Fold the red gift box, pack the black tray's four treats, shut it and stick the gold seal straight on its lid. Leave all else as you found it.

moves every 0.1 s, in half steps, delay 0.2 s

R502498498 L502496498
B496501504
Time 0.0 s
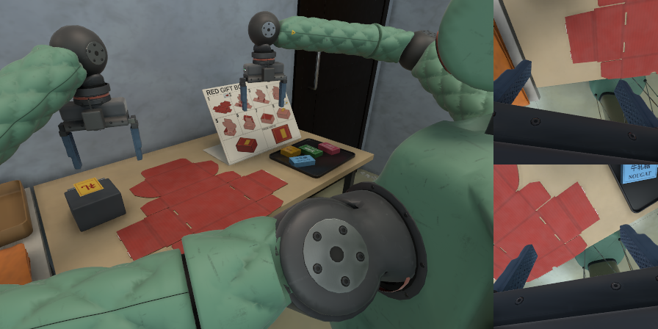C528 R513560457500600500595500531110e637522477 L427566380500600500595500531110e392567273

B486503516
B472506530
B459509543
B450510552
B444511559
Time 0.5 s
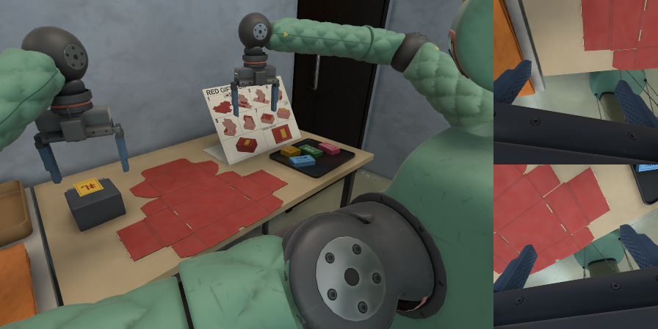C528 R505561444500600499593500537110e629522473 L424567361500600499593500537110e396568256

B441511563
B443511561
B450510554
R502502509 B457509547
B471506533
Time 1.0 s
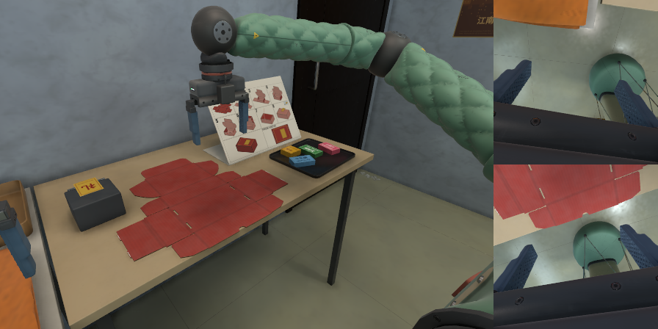C528 R484560391500600500582500557110e600522449 L423566293500600500582500557110e418567187

B484504519
hold
hold
hold
hold
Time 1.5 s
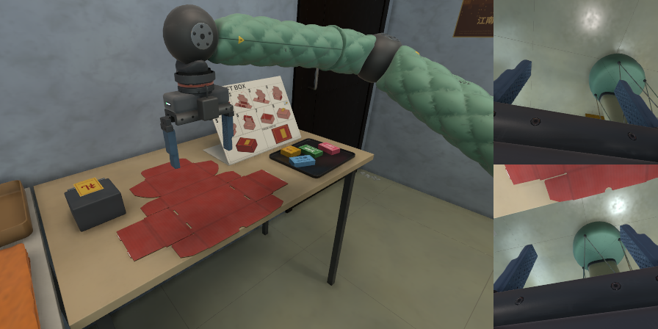C528 R478560372500600500577500563110e587522436 L426566269500600500577500563110e433566157

hold
hold
hold
hold
R506508522500500500460 L515526509510500488500
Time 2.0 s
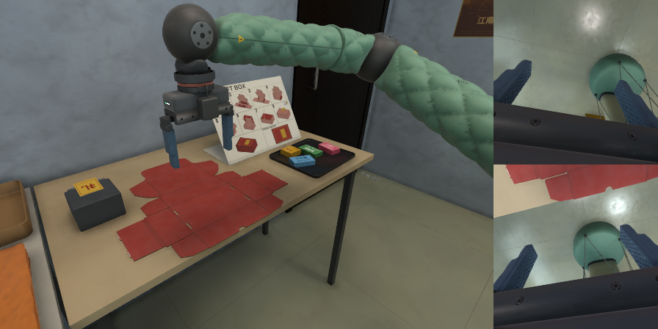C528 R479560371500600500577500563110e586522435 L426566268500600500577500563110e434567156

R512516543500500500460 L527556517521500475500
R516524558500500500460 L534578525524500472500
R516528568 L541590530524500470500
R515532572500500500460 L543594530524500470500
R514530568500500500460 L539588530523500474500
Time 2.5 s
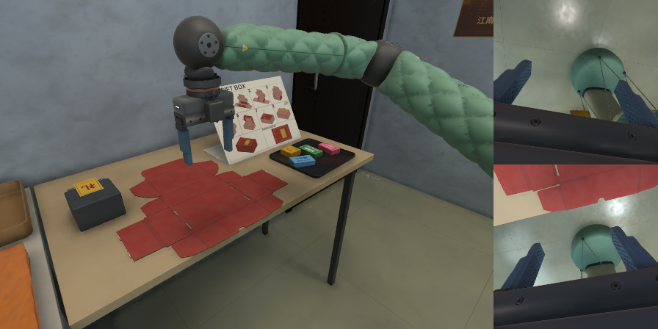C528 R480564380500600500577500563089e591526438 L431578272515598512576481562110e438574151

R511516539500500502460e515514509 L523550519515500485500e514538490
R506502511502500502470 L509512504e502528502
R502496500502500500500 Le494516509
L502498498
Le495514507
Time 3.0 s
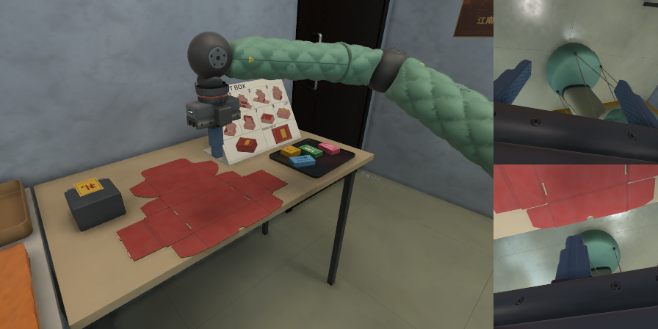C528 R483570393500600500577500564000e599530442 L438595278532591526570458557110e444585146

Le494518511
Le494518511
L502498500500500500500e494516509
Le494516509
Le494518509
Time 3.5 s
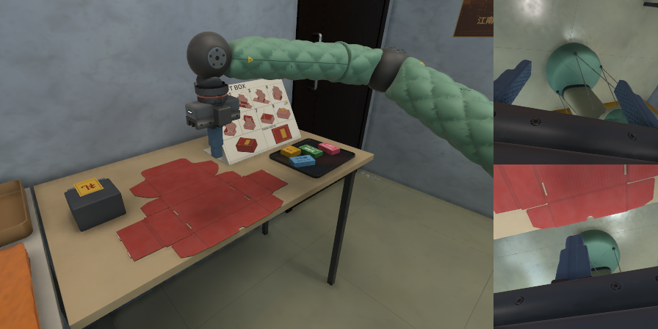C528 R483570393500600500577500564000e598530442 L438595278532591526570458557110e443591148

L504496499e494518511
Le493520513
Le493522513
Le493522517
Le495524515
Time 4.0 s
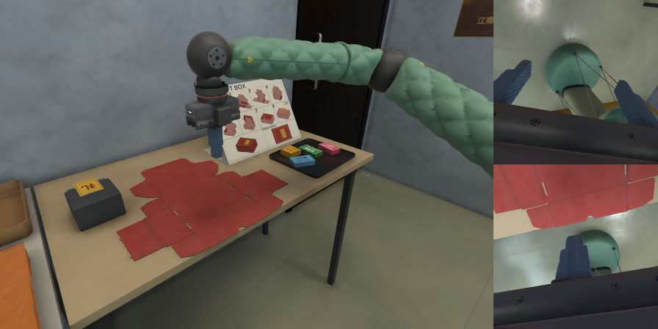C528 R483570393500600500577500564000e598530442 L438595278532591527570458558110e443598151

Le495524515
Le495526517
Le494528519
L502496500e494528521
Le494530523
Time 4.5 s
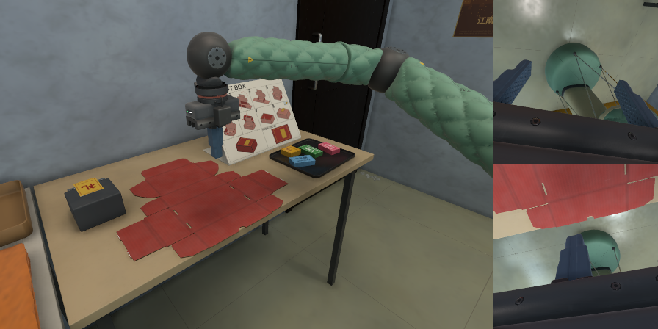C528 R483570393500600500577500564000e598530442 L438596278532591527570458558110e442606155

Le495534526
Le495536528
Le496540530
R506504511 L500500520500500502460e483502525
R510514534 L495500560497500506460e456430516
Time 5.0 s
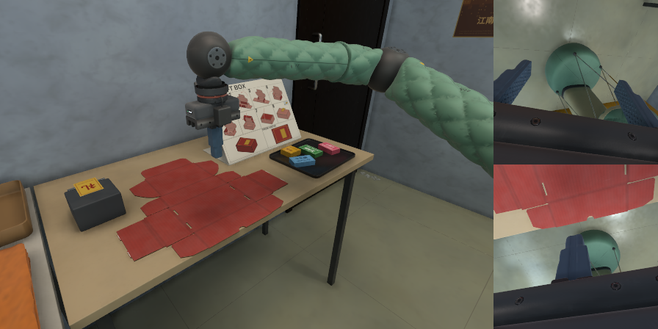C528 R483570393500600500577500564000e598530442 L438595278532591527570458558110e441616162

R513522551 L494502584495500507460e441376511
R512518545 L495500570495500505460e452376507
R509510528 L495500546497500504460e467420512
R507506518 L496498532499500504460e475470526
R505506517 L496498530499498504460e476506540
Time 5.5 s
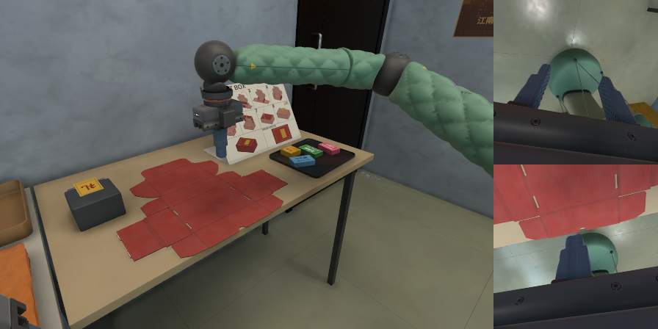C528 R484575403500600500577500563000e603533444 L436597294529593522572463559054e431598166

R506506520 L498498534499498504476e475516548
R508508522 L499500536499500504500
R507508526 L499500538497500504500
R509512530 L497500548497500504500
R509516536 L495500560497500506500
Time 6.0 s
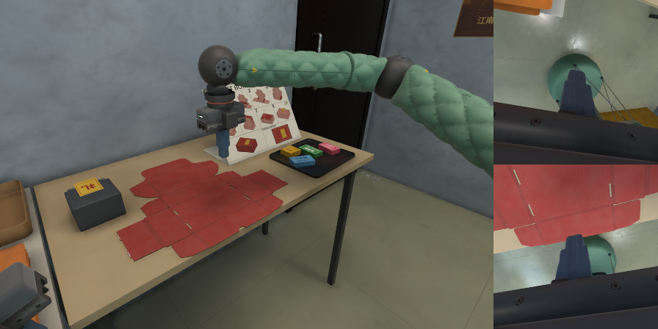C528 R485577408500600500577500564000e605536445 L435597303526594521573467560000e424597176

R509516538 L496500566495500507500
R512518547 L493502578495500507500
R515524560 L489504600494500509500
R515530570 L488504616492500511500
R517532572 L490504620492500511500
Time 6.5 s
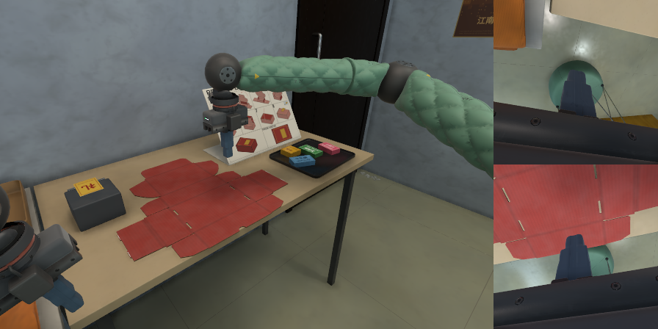C528 R487582418500600500577500564000e610539447 L433598319522596517574472561000e417609201

R518530568e515522507 L488506616494500511500e487500632
R516528568e511520506 L488504616494500511500e488480620
R516530568e509524506 L489504614494500511500e491470614
R515532570 L488506616494500511500e496468617
R515532570 L486506619494500511500e502468618
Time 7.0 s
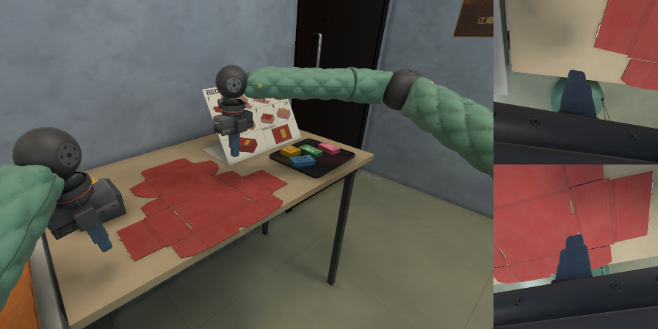C528 R491592440500600500577500564000e617545449 L429601355512599509577485563000e412610240

R515530570 L486506617494500511500e509470616
R514536566 L486506615494500509500e510460608
R513546559 L486506617494500509500e517460613
R512558547 L486524607497500507500e525484602
R508564532 L490558588e525508572
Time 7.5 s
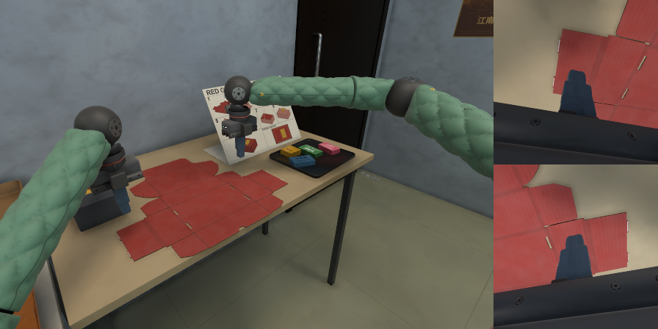C528 R494601458500600500577500563000e621551451 L425603385503600502577496563000e412600270

R503562515 L491572557e513504537
R501546504 L495566526e501494506
R502526498 L498542502e497494495
L499518496
R500498498
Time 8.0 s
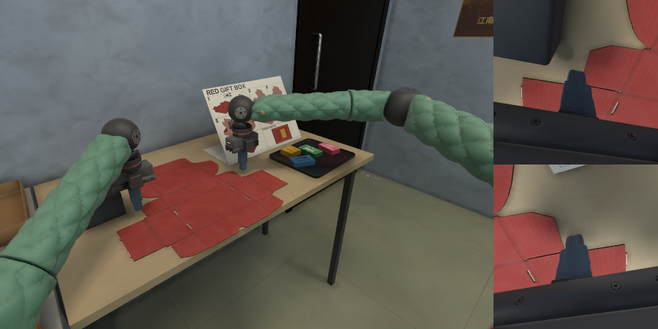C528 R496619466500600500577500564000e622558451 L423618406500600499578501563000e415596285

L500500498
hold
hold
hold
R501492496 L501494496
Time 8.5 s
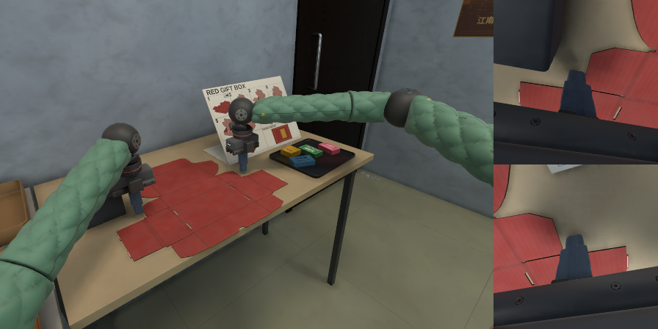C528 R496620466500600500577500564000e623559452 L422619405500600500578500563000e415596283

R499492494 L501494494
hold
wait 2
R502500498 L500498498
R500504498 L501502496e502498509
R500506498 L501508496500498500500e501498504
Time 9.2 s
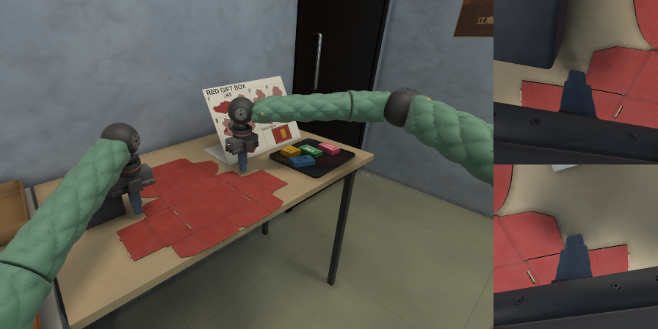C528 R496619465500600500577500564000e622559452 L422619405500600500578500563000e415596283

R500508498 L501508496e501498504
R500508498 L501508496e502500509
R500508498 L500508498e503502507
R500508498 L502510498e503502507
R502508498 L502508498e503502507
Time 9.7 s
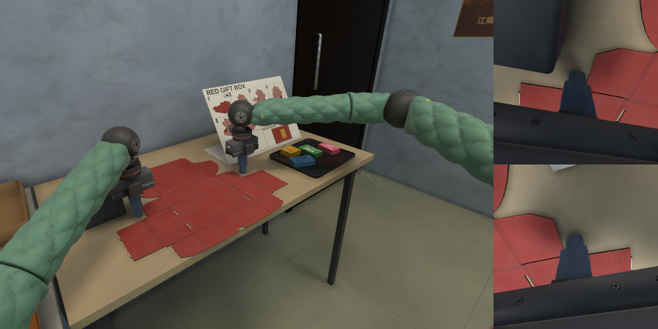C528 R496621465500600500577500564000e622560452 L422621404500600500577500564000e414594282

R500498498 L501496496e506510511
hold
hold
hold
hold
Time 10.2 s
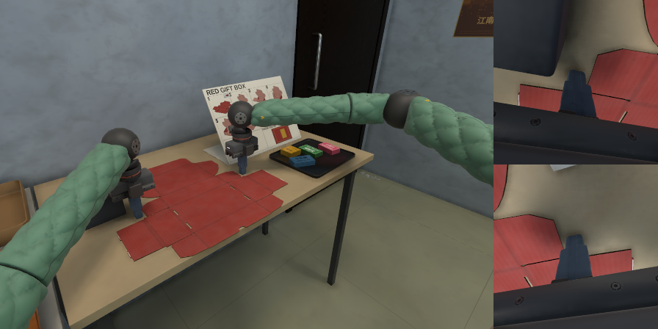C528 R496622465500600500577500564000e622560452 L422622404500600500577500564000e414594281

hold
R495500493 L506498501
R492500488 L511500506
R488502486500498502500 L513500508
R490502488 L511500506
R494500491 L507500503
R495500493 L506498503
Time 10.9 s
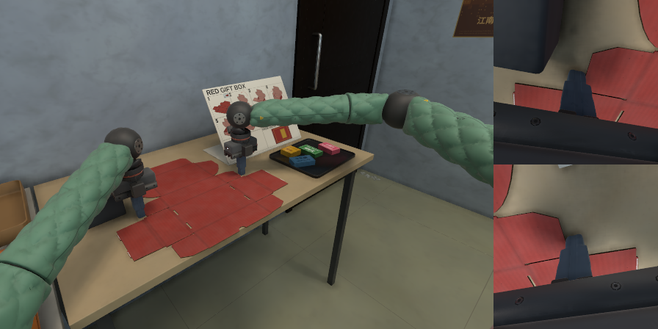C528 R494622464500600500577500564000e621560451 L424622405500600500577500564000e414595282

R495492493 L506492503e502490513
R493484493 L507482503e500480512
R492470490 L509468504e499468516
R490460486 L515460507e501468518
R485456483 L518456512e505478525
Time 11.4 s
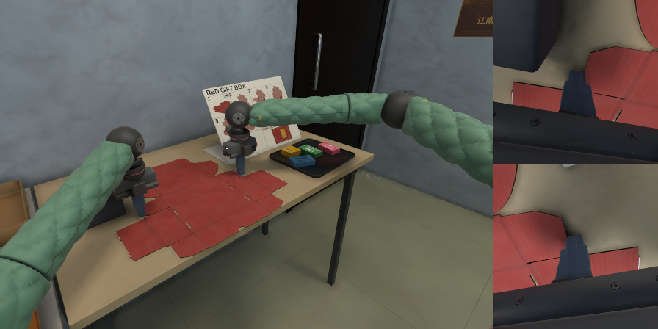C528 R494621464500600500577500564000e620560451 L424621406500600499577501564000e414592283

R483464483498500502500 L520466514502500498500e505472527
R497496495 L506496503e499478506
R513532508 L488530488e496502489
R515546509 L488544488
R507536503 L495536493
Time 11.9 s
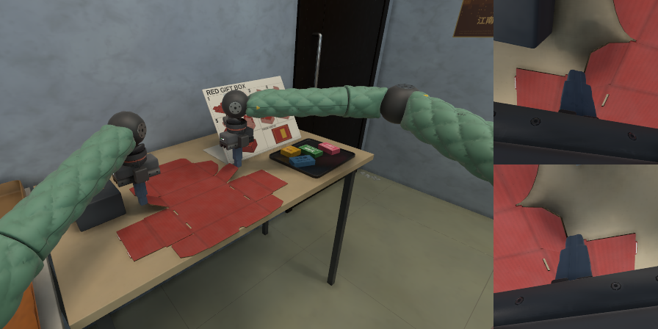C528 R492613462500600500577500564000e619556451 L426614407499600500577501564000e413582284

R499506496 L506506501
R492478488 L513476507
R485462483497500504500 L520462512503500496500
R478460478495500507500 L525460517505500493500
R471464472492498509500 L532466524508502491500
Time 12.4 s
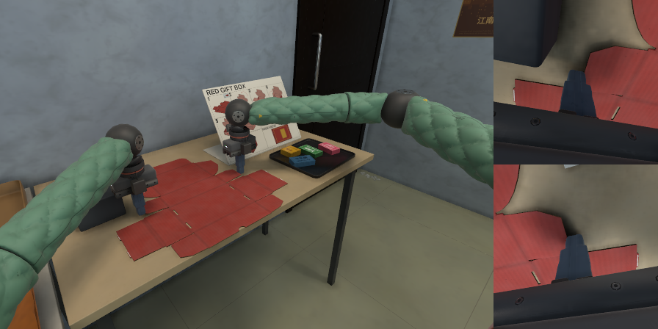C528 R494619463500600500577500564000e620559451 L424619406500600500577501564000e412584282

R467474469492498511500 L536474527508502491500
R462488466492498511500 L539488530508500491500
R460502464492500509500 L543502532508500491500
R465494469494500509500 L535494529508500491500e511508527
R469488468494500509500 L534488525508500491500
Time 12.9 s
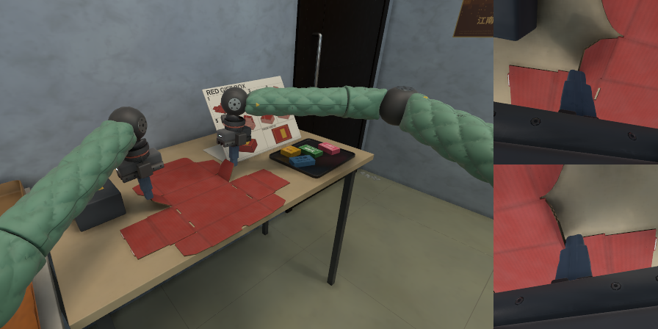C528 R487611457494600495577508564000e617558451 L431611411505600505576493564000e414583286

R473492470492500509500 L534492523508500491500
R473500472492500511500e474520497 L532502522510500492500
R472512476492500511500e476526498 L528512524510500490500
R474520477492500511500e480530496 L527520519508500489500
R479526480492500511500 L523524517508500491500
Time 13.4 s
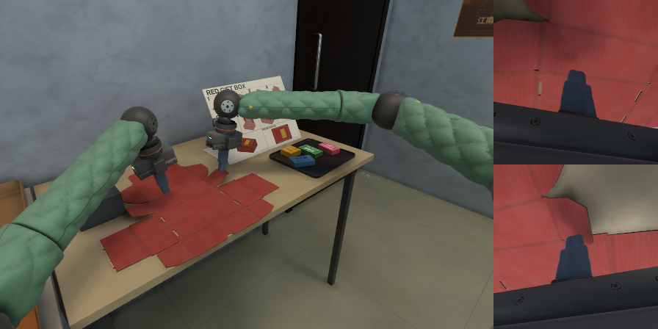C528 R478611450486598488576519563000e612560450 L440611419513598512575482563000e416585291

R485528483492500509500 L520528514508500491500
R488518490495500507500 L514518511507500493500
R492518490495500505500 L511520504505502495500
R495514493497500504500 L508516501503500496500
R499512496500500502500 L504512501
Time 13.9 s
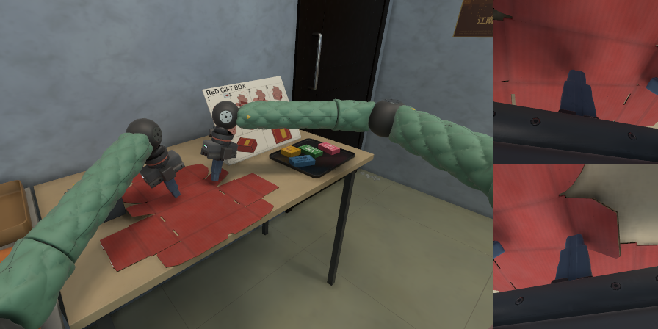C528 R472618445478596481574529561000e611567450 L446618424522596519573471562000e417593292

hold
hold
hold
hold
hold
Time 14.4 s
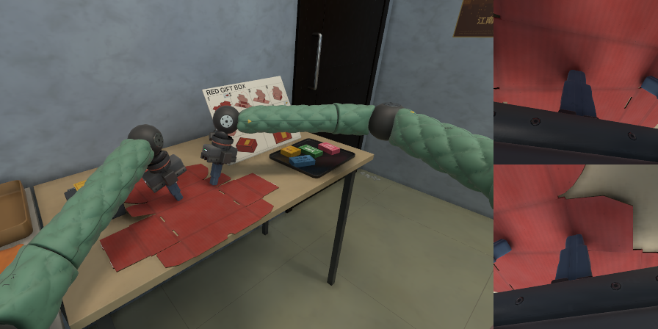C528 R471620444476595480573531561000e611569450 L447621424523595520573470561000e418595291

hold
hold
R504484501 L497482495
R511466506503500496500 L490466490497500504500
R523450517508500491500 L479452480494500509500
R534448525510500488500 L471448470490502512500
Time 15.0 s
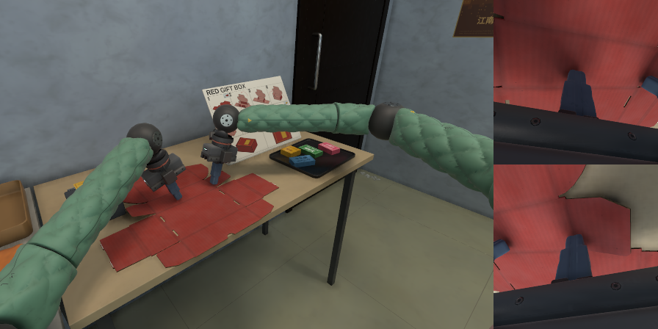C528 R472619445476595480573531561000e611569450 L446619424523595519573470561000e418595291

R544454535513500486500 L458452462487500514500
R554466539511500486500 L452464454489500514500
R560484528508500489500 L461486446492500511500
R564502508505500493500 L479502437493500507500e485498459
R574510487505500495500 L498510424495500505500e483506448
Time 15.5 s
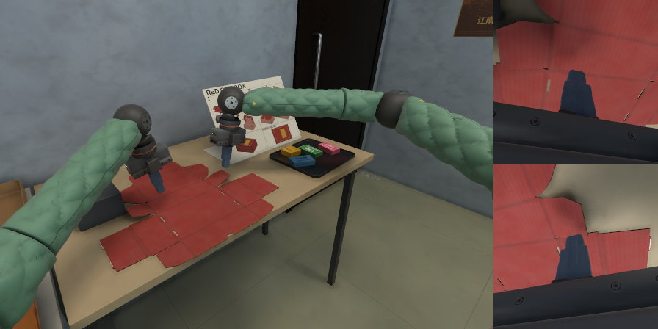C528 R481608453486598489576518563000e615560451 L437608416513599511576483563000e415585288

R580510472505500495500 L514512417495500505500e484514442
R581512460505500495500e555502502 L526514415495500505500e486514442
R576512451503500494500e549504501 L534512415495500505500
R573512447503500494500e543508500 L538512418495500505500
R574516445503500493500e547504499 L542516418495500503500
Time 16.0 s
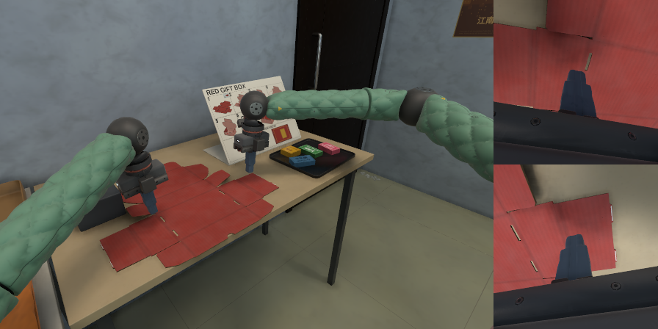C528 R504611447492600495577510564000e633558452 L438611393506600506577491564000e410586271

R568522444503500494500 L543522423495500503500
R564528443503500494500 L542526427495500505500
R550526452503500494500 L537526442495500505500
R533524464503500494500 L530524461495500503500
R516514481 L516514481496500501500
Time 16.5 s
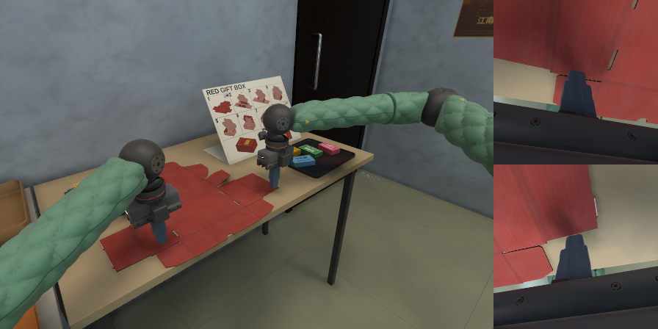C528 R522618432497600499577503564000e648559451 L449618372501600502577498564000e407588256

R505504495500500498500 L505504493
hold
hold
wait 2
R502498498 L502496500
R504498501 L504496503
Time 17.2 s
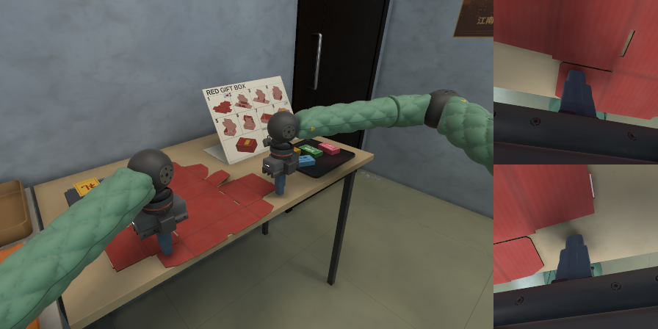C528 R525620429499600500577501564000e650561451 L452621368500600500577500564000e407590254

hold
hold
L500498498
hold
Le499490504
Le496468501
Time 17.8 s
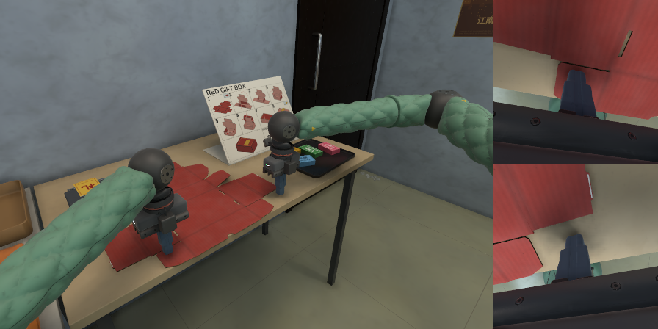C528 R525621429499600500577501564000e650561451 L452620369500600500577500564000e407590254

Le495454503
Le494452499
Le496452501
Le497452504
Le499456506
